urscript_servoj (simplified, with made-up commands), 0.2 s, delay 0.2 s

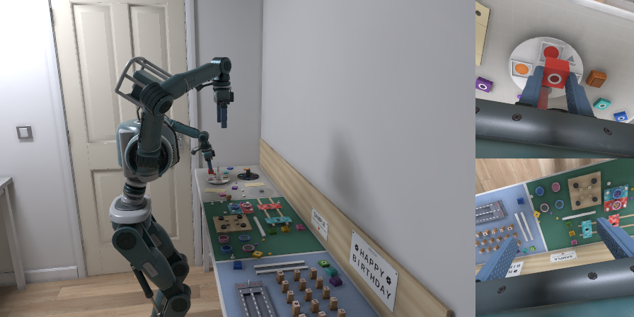R joints -9 140 45 95 -36 106 -142, 332 -252 1313, 0 0 -100, 0 100 0, 110. L joints 51 96 -72 107 85 -60 14, 356 502 887, 17 1 -98, -1 100 1, 31. Torso joints 409. Base. Camera 156 -1582 1551, 17 95 -27, 98 -18 0
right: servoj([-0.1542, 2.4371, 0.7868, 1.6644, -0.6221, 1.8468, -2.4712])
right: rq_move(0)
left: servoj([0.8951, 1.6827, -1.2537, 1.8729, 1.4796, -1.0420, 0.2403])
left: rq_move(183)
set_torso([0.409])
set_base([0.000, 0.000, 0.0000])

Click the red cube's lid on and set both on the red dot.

right: servoj([-0.1546, 2.4367, 0.7866, 1.6650, -0.6222, 1.8459, -2.4711])
left: servoj([0.8902, 1.6649, -1.2528, 1.8860, 1.4598, -1.0415, 0.2738])
left: rq_move(255)
